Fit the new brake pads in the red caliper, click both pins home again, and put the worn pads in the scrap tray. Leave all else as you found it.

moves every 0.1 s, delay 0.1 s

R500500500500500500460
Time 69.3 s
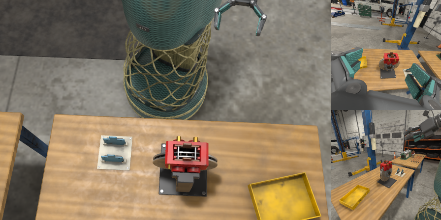C569 R554713395481545413405514527112e449652444

R496503497501500500460
R490508493503501499460
R482516487506502498460
R475522481509503498460
R475523480509503498473
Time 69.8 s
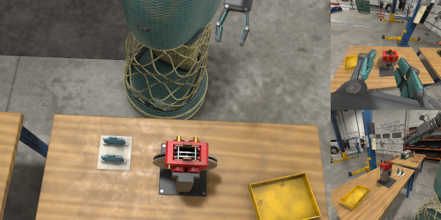C569 R548718391480551416406513530055e445654441

R479522483508502498500
R481522485508501498500
R480524484508501499500
R480524483506501499500
R483522484505500499500
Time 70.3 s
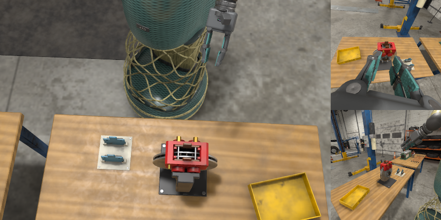C569 R536731381480564426407511535032e432661430

R485521484504499500500
R485522482504498500500
R485523480503497500500e482517484
R486523479501496501500e483517485
R488521479499495501500
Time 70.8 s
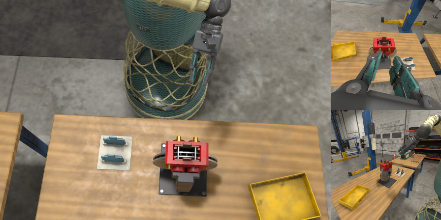C569 R527744371483569430406509532032e423670422

R490519480498495501500
R489520479498495502500
R489522476497493502500
R489522477496493502500
R489522479495494503500
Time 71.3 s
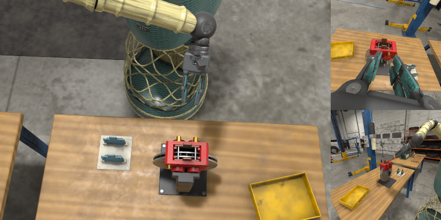C569 R520756358488565425403507521032e415677417

R491521482495495503500
R492522483495495502500
R491525483494494503500
R490529484494494504500
R491528486494495503500
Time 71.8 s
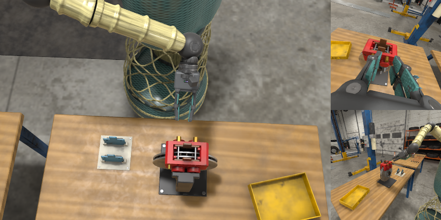C569 R515769348493557418401503510032e412683413

R494523489495496502500
R496514494497497502500
R498505499499499501500
hold
hold
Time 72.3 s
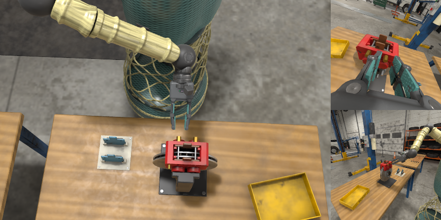C569 R512778344496552414400500505032e412688409

R500500498
R499503493
R499506487
R499507482
R499507481
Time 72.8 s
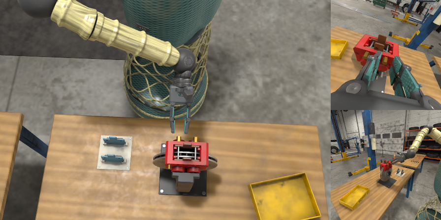C569 R512780340496552415400500505032e412689408

R499505483
R499503487
R500501492
hold
hold
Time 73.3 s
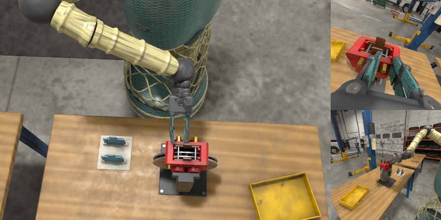C569 R511782333496552415400500505032e411692405

R500499499500500500468
hold
hold
hold
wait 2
R500500508
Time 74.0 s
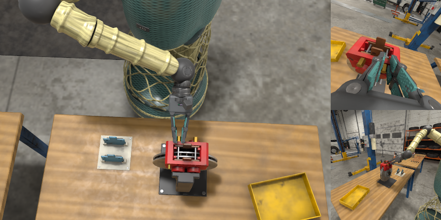C569 R511781333496552415400500505016e411692406

R501500518
R502500533
R502499544
R502499548e505487508
R501501547
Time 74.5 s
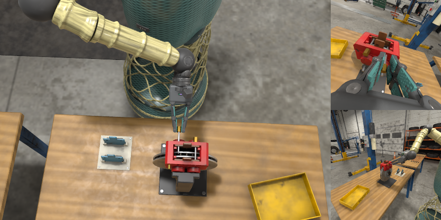C569 R512782346496551414400500505016e412690407

R493510535
R485522523
R482526512501500500500
R482525505
R479528501
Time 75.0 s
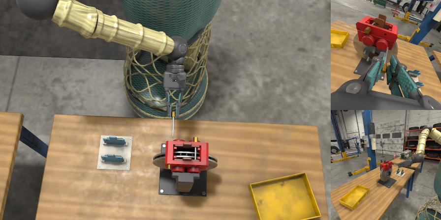C569 R506790360496552415400500505016e411690407

R476533500501500500500
R474537499502500500500e486520492
R472540498e486522492
R472542497501501500500e485527490
R473543495502501500500e484528490
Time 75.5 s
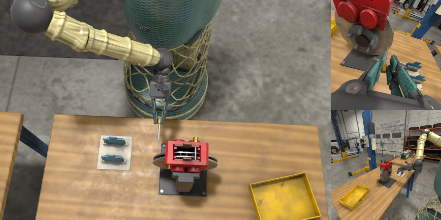C569 R492810360496553416400500505016e403701403

R473544493e485529491
R475544493501500500500e485530491
R477543493501500500500e487530492
R479542492501500500500e488530492
R484537494501500500500e491528493
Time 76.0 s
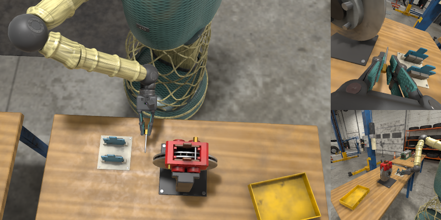C569 R478835356496555417400500505016e394718398

R489531496501500500500e495523494
R494525498
R497520500
R499512500
R500505500500500500512
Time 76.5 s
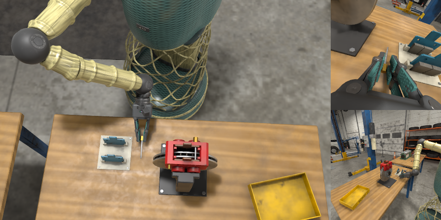C569 R473850354496556417400500505016e392731394

hold
hold
hold
hold
hold
R500492501
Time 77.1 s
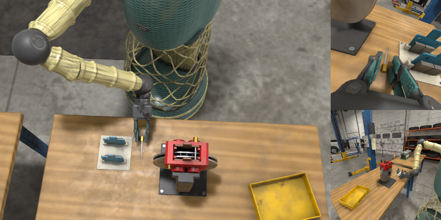C569 R473850354496556417400500505028e392732394

R502481503500500500504
R511469502e505474506
R521462500e514469505
R529459497499500501500e520470503
R533459495e523474502
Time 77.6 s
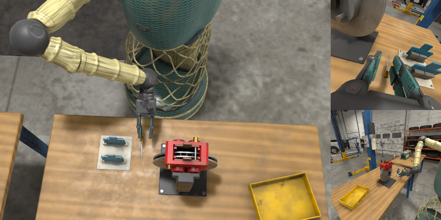C569 R480836354496556417400500505032e394722396

R535460495499500500500e523475503
R536460495e523475504
R536460495498500500500e523476504
R535460494e523477505
R535461494e521479505
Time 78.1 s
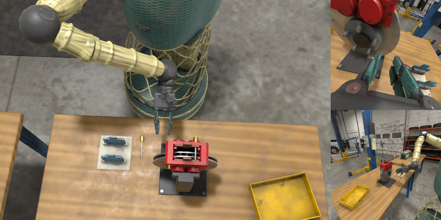C569 R499813351495554416400499505032e407707398

R535460494499500500500e521479506
R535460495498500500500e521480506
R535461494e520482506
R531464491e518485506
R526469489499499500500e515488505
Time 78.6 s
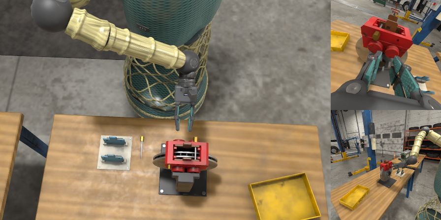C569 R518792348495553415400499506032e419696401

R519477487e510493503
R513484485499500499500e507497501
R508490481
R504494478
R501498479499499500500
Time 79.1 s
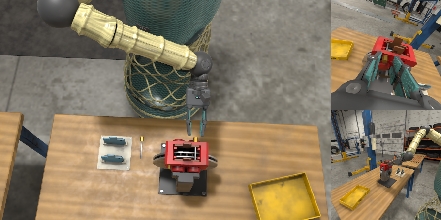C569 R526782339495552415400500506032e425693402

R500499482
R500499490
R500500497
hold
R500501500500500500468
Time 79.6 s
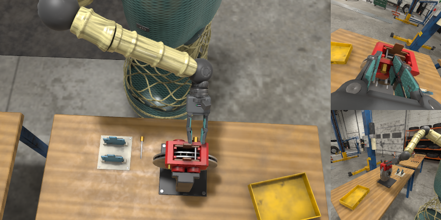C569 R527781333496551414400500505032e425694401

hold
hold
hold
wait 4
R500500508
R501500518
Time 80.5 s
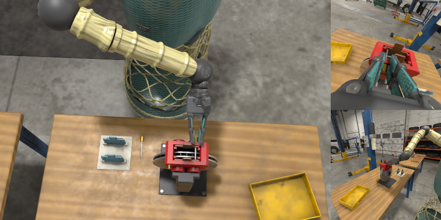C569 R526781333496551414400500505016e425695401

R501499533
R502498543
R502499546
R500501545e505489507
R489506536
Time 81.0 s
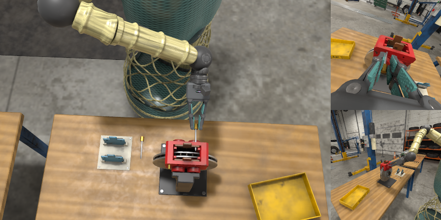C569 R527781348496551414400500505016e425691403

R479513527
R473517517501500500500
R472517509502500500500
R469521505
R466527504501501500500
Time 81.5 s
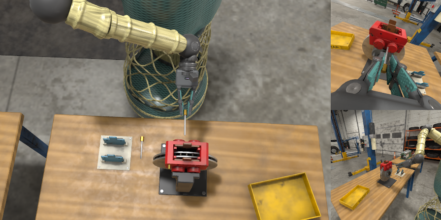C569 R516788361496552415400500504016e419691405

R464533503501501500500e479514496
R465539502502500500500e480516495
R470544500e484524490
R475547498e489530486
R480550496501501500500e495534483
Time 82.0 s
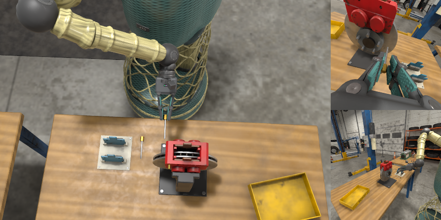C569 R498808363497554416400500504016e407700402

R484550496502501500500e498535483
R487550496e500536484
R489549495e501537485
R492543496501500500500e502533487
R495535498
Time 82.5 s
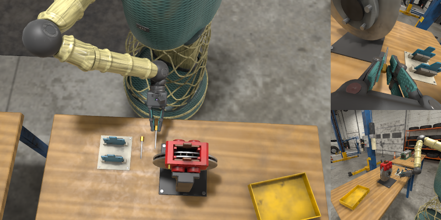C569 R489836360496555417400500505016e406721393

R497528499
R499522500
R500513500
R500505500500500501512
hold
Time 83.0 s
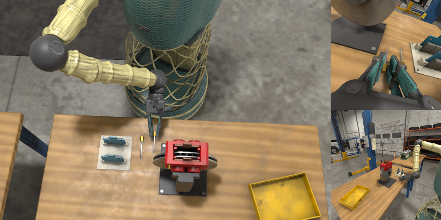C569 R487850359496556417400500505016e407733388

hold
hold
hold
hold
R501491501
R502480502500498500500e496480506
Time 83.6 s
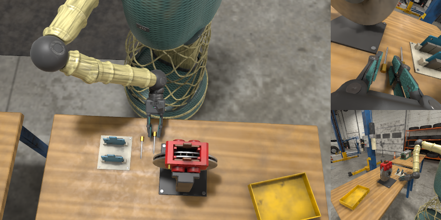C569 R487850360495556417400500505028e407733388

R504467500500493500500e491465513
R508459497500487500500e484456520
R511457493500483500500e480455525
R512459491500482500500e478457527
R512459490501481500500e477460529
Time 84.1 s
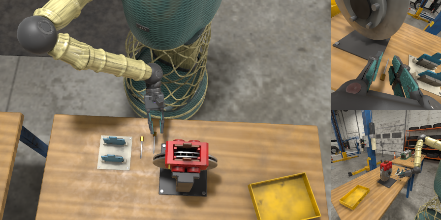C569 R490833358510556418401499488028e401714397

R512458490500481500500e476462530
R512458490500481500500e478467530
R512459490500480500500e479469531
R512459490500480500500e482471530
R512460491501480500500e484475528
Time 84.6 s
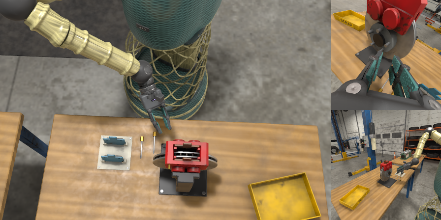C569 R497810353537557426411499454028e390694413

R512459490501481499500e486478526
R512459490500481499500
R512460490500480500500
R511461489500481500500
R511463488500481500500
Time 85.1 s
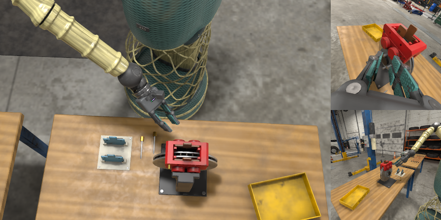C569 R504788348561557445434499425028e385682426

R512465487500481500500
R512468485500481500500
R511472483500481500500
R509478479500482499500
R509485476500482499500e503523477
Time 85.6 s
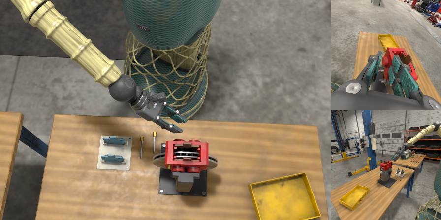C569 R510769340576558470464499407028e385681427

R510495474501483500500e507528471
R511504474501486500500
R511513480500490500500
R510518487499494499500
R508519494499497499500
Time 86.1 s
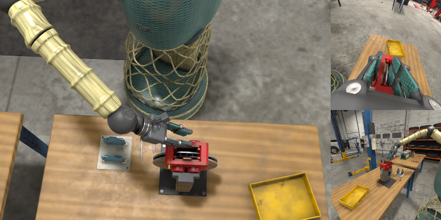C569 R515768327581558494492500400028e390694413

R506518498
R504511500
hold
hold
R500499500500500500472
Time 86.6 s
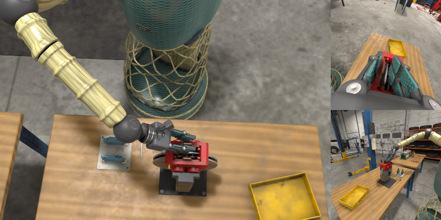C569 R518775325582557496495500400028e392700408

R500500500
hold
hold
hold
hold
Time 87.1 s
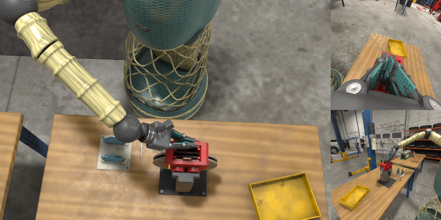C569 R518775326582557496495500400005e392700408

R500491499
R500482499
R500469500
R500460500e502481512
R500456500e503480513
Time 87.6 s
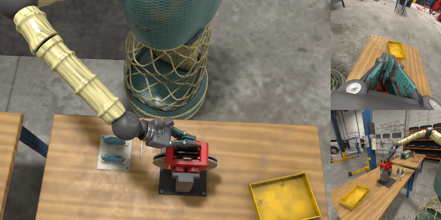C569 R518766325582557496495500400005e393696411

R500459500500500500500e504482512
R500468500
R501478500
R501488500
hold
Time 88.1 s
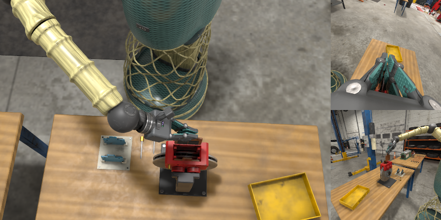C569 R518749325582558496495500400005e395687416

hold
hold
hold
B498500506
B494500517
B491500530
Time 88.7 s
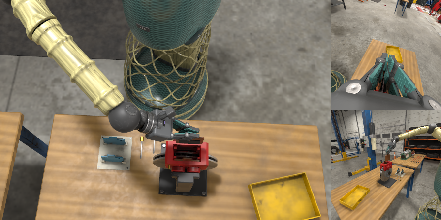C569 R520749326582557497496500400005e395686416

R503499501 B487500541
B484499551
R501499501 B481499560
R502499501 B479499566
B477498571
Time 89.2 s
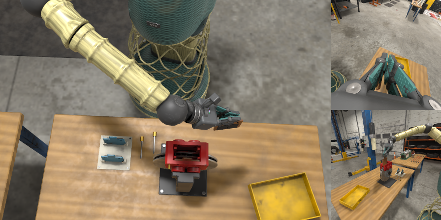C569 R556749341581557513515500401005e414686407

B476498575
B476498574
B476498573
B477498570
B479499565
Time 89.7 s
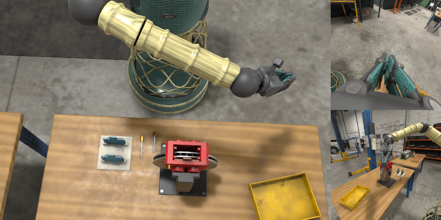C569 R603749377574557535543500410005e448686399

B481499558
B484499550
B487499540
R499499499 B491499529
R498499499 B495499518
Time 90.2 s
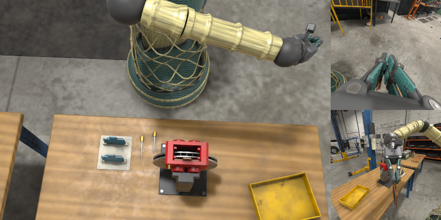C569 R629749408566558549559500419005e474686400

R497499497
hold
hold
hold
B500500500
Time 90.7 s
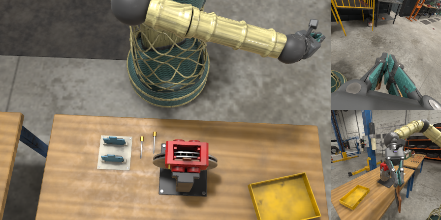C569 R630749410565557550561500421005e477686400

Re503492507
Re507482516
Re511477522
Re513477525
R500500500e514477526
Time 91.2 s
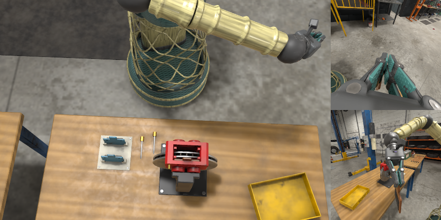C569 R630749410565557550561500421005e480680406

Re515478527
Re517479529
Re518481530
Re520482531
Re522483532
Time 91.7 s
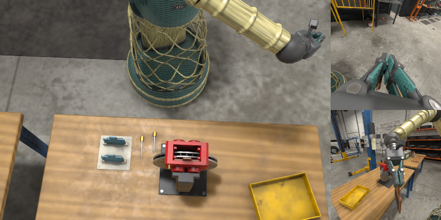C569 R630749410565557550561500421005e489669421

R500500500e523485533
R500501493498502501500e517490524
R500501484497505500500e507496511
R500502471496509499500
R500505458494512500500
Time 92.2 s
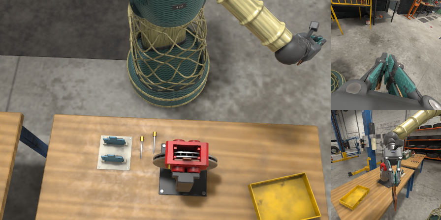C569 R630749405567559545557498418005e498662434

R501507451492514500500
R502511449491515500500
R501514449491516499500
R501516449492516499500
R501518449492516500500
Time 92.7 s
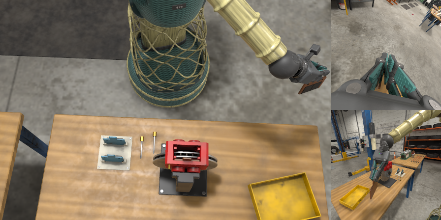C569 R631755378576563516533484407005e499664433

R501520450492515500500
R501523451492515499500
R500525452492515499500
R500527453492514500500
R501527454492514500500
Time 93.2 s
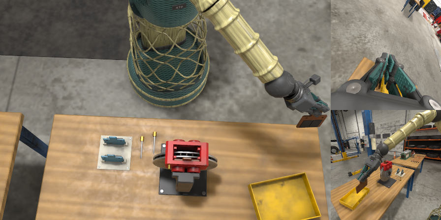C569 R631767350577562486506470405005e504672425

R501529455492514500500
R500531457493514499500
R500532458493513499500
R500533458493512500500
R500535459493512500500
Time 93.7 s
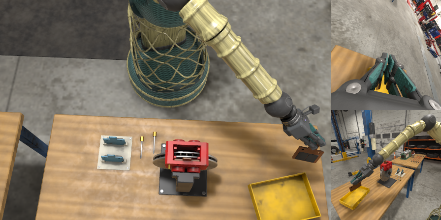C569 R631784326570558459483457411005e507687412

R500535461493513499500
R500535461493512499500
R499536461493512499500
R500537464493511499500
R501536466494510499500
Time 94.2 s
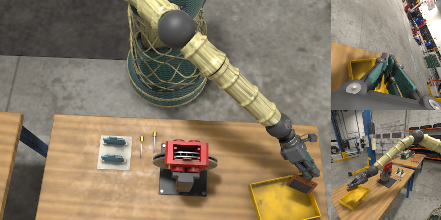C569 R631804304559552437465447423005e508711397

R500529473495509499500
R500520482496507500500
R500510491
hold
R500499500
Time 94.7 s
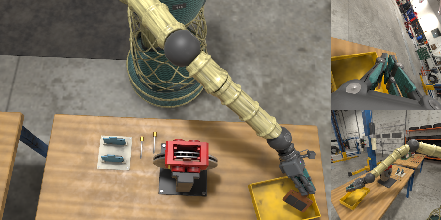C569 R631816293551547428456443431005e513730392

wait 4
R500498501
hold
hold
R501504499
R503511499
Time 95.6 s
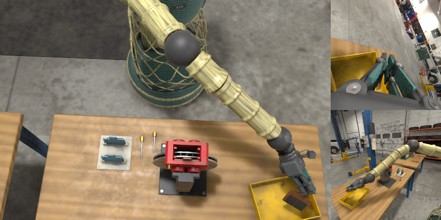C569 R631816293551547428456443431005e513730392

R506520498
R507526497
R507527497
R505524498
R502519499499501500500
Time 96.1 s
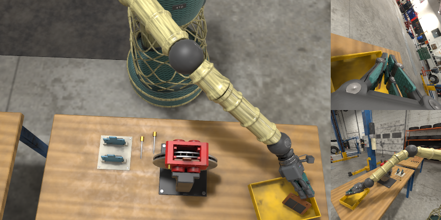C569 R634829291551547428456443431005e517742391

R501514500
R501508501
R500503501500500500514
hold
hold
